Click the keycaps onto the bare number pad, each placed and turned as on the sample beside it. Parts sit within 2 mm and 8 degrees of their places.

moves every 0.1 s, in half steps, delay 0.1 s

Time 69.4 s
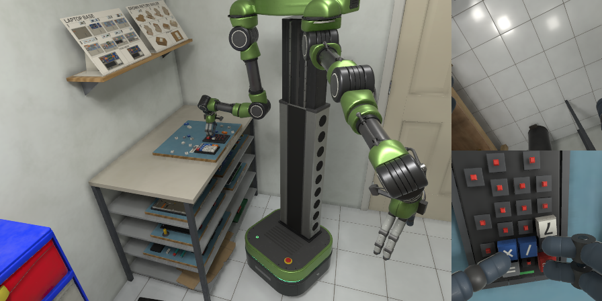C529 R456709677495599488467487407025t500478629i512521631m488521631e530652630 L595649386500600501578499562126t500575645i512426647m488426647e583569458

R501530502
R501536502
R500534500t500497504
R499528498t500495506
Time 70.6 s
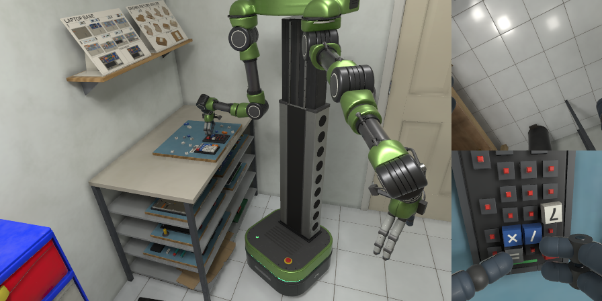C529 R453708681496599488470487406022t500480629i512519630m488519630e526653632 L595649386500600501578499562126t500575645i512426647m488426647e583569458

R404500627508474498500
R399500634509472500500
R399500634509472500500
R399498634509472500500
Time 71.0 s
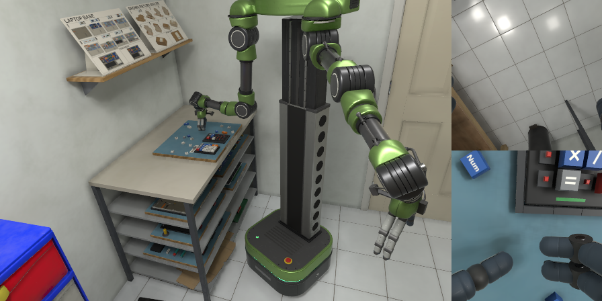C529 R439708699498600490482490402022t500480630i512519630m488519631e510653641 L595648386500600501578499562126t500575645i512426647m488426647e583569458

R400498633509472500500
R399498634509470500500
R399498634510470502500
R400500632510472502500
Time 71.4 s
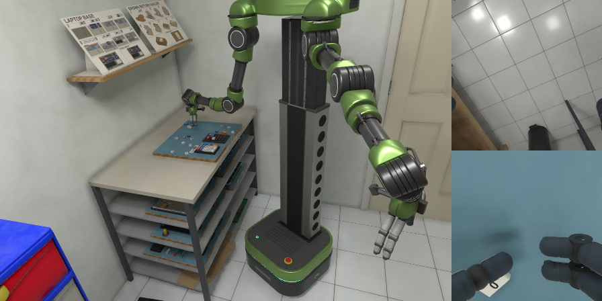C529 R424708720500600494498494400022t500480630i512519630m488519631e492649655 L595648387500600501578499562126t500575645i512426647m488426647e583569458

R414510616510476502500
R430520594507480501500
R456520560
hold
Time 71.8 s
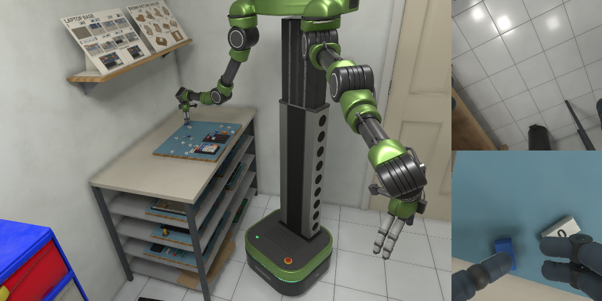C529 R409710739501600499512499401022t500480630i512519630m488519631e477639669 L595648387500600501578499562126t500575645i512426647m488426647e583569458

hold
hold
hold
R501500502501500502500
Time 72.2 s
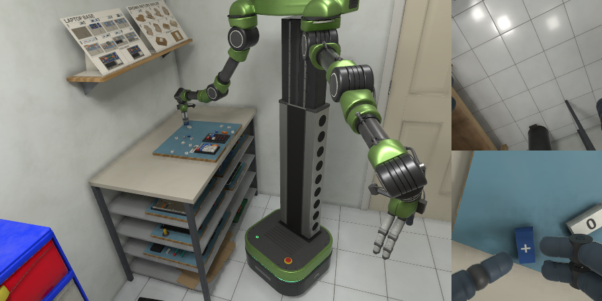C529 R406711743501600500515499401022t500480630i512519630m488519631e473636673 L595648387500600501578499562126t500575645i512426647m488426647e583569458

R501500502
hold
R501502502
R499512503
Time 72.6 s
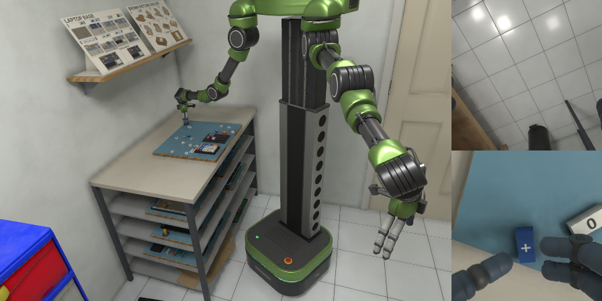C529 R406711743500600500515500401022t500480630i512519630m488519631e474636672 L595648387500600501578499562126t500575645i512426647m488426647e583569458

R496524502
R498530501
R498530501t500505500i500496500m500496500
R501524502i500495500m500495500
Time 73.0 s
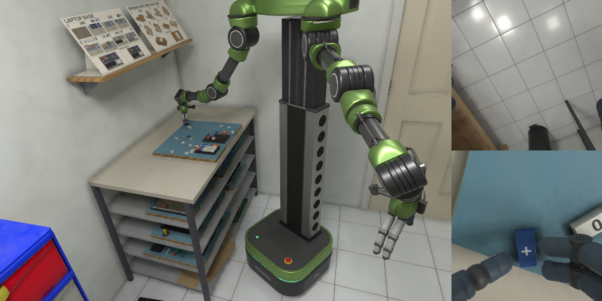C529 R406714743500600500515500401022t500480630i512519630m488519631e473635673 L595648387500600501578499562126t500575645i512426647m488426647e583569458

R501516502t500505500i500495500m500495500
Rt500501500i500499500m500499500
Rt500503498i500499499m500499499
Ri500498499m500498499
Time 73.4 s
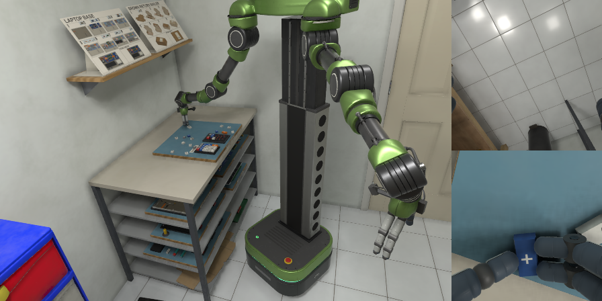C529 R406717743500600500515500401013t500485630i512515630m488515631e472634674 L595648387500600501578499562126t500575645i512426647m488426647e583569458

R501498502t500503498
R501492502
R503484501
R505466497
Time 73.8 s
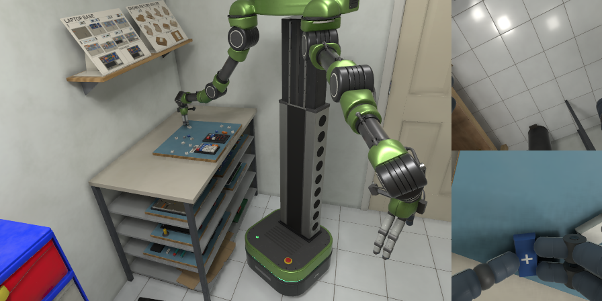C529 R406717743500600500515500401012t500485629i512514630m488515630e472634674 L595648387500600501578499562126t500575645i512426647m488426647e583569458

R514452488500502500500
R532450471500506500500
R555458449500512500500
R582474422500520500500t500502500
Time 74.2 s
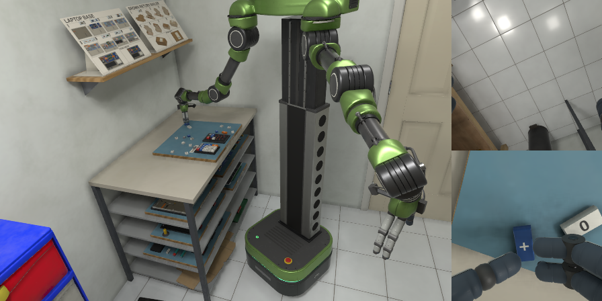C529 R409709740500600500512500401009t500487628i512513630m488513630e478640669 L595648387500600501578499562126t500575645i512426647m488426647e583569458

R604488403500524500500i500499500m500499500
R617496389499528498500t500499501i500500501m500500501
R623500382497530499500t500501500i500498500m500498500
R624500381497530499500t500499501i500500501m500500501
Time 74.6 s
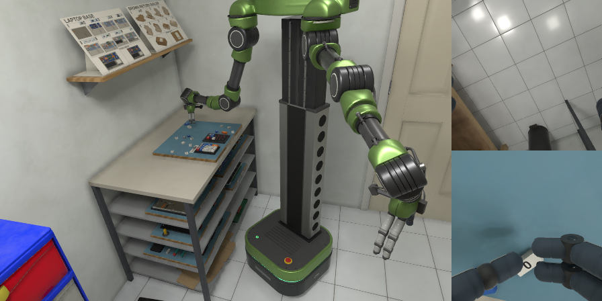C529 R424707726500600501500501400008t500488628i512513630m488513630e490648658 L595648387500600501578499562126t500575645i512426647m488426647e583569458

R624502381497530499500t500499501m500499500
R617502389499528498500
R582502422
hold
